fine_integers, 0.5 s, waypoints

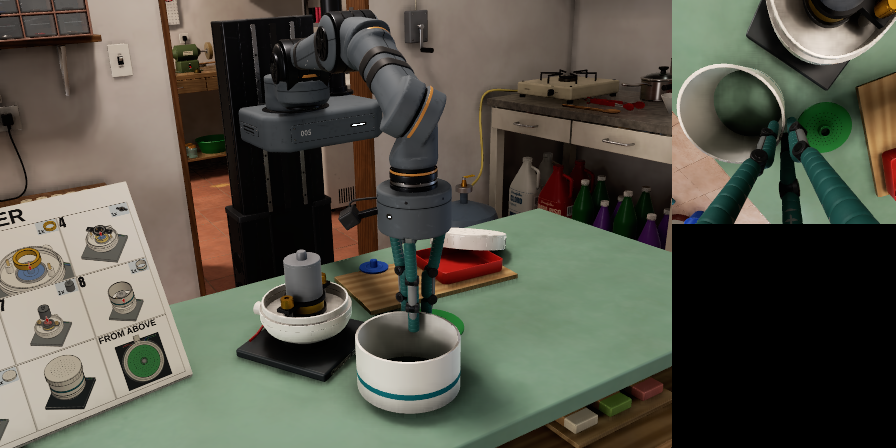R 707 -126 63, -1 0 -100, -96 -27 1, 16. Camera 1381 -588 499, -84 43 -33, 47 88 -6
70727,-12561,6297,24986,-19003,-80,1646

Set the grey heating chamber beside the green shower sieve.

70117,-13289,11775,24739,-19329,-16,5576
